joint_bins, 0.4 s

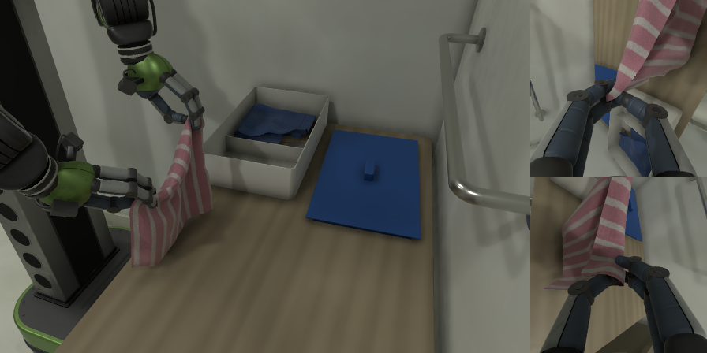R joints 29 -11 105 27 -105 -53, 440 -235 185, 59 63 -51, 64 1 77, 0, tips 0 -1 144, 12 3 146, -12 3 147. L joints -48 -3 111 -4 -101 46, 435 -54 229, 73 -4 -68, -68 -2 -73, 0, tips 0 -3 142, 12 -5 147, -12 2 143. Torso joints 717. Base. Camera 785 -626 574, -28 76 -58, 94 34 -1

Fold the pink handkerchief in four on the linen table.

134 123 133 126 123 123 0 128 128 128 128 128 128 128 128 128 121 121 133 127 127 135 0 128 128 128 128 128 128 128 128 128 128 128 128 128
